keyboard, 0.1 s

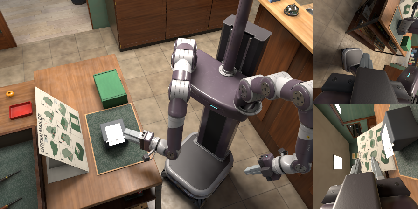R -133 1100 711, -92 -1 38, 0 100 1, 32. L 389 1107 533, -65 74 19, -47 -58 66, 0. Base. Camera 1270, 0 78 63, 100 0 0

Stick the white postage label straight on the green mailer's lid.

R> d5 f20 s2
